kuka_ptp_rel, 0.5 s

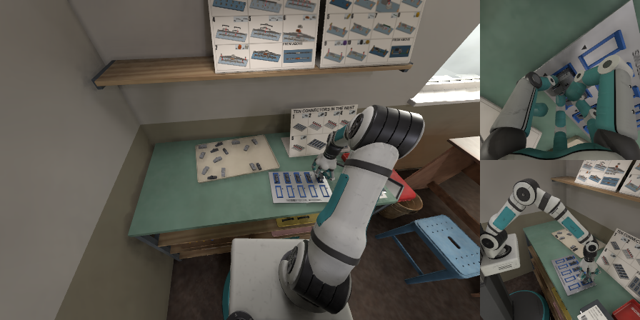R joints 27 39 98 -5 43 -115, 548 -261 48, -4 -5 -100, -4 100 -5, 18, tips 0 -19 147, 25 -8 108, 7 14 147, -8 14 146, -25 -9 108. Torso joints 652. Base. Camera 19 186 794, 64 1 -77, 1 -100 0

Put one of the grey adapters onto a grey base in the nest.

PTP_REL {A1 0.01, A2 0.05, A3 -0.01, A4 0.00, A5 -0.05, A6 0.00}
GRIP(8.8)
SET_thumb({thumb_x 0.0, thumb_y -5.6, thumb_z 1.9})
SET_middle({middle_x 11.2, middle_y 4.4, middle_z 0.6})
SET_ring({ring_x -6.7, ring_y 3.8, ring_z 5.4})
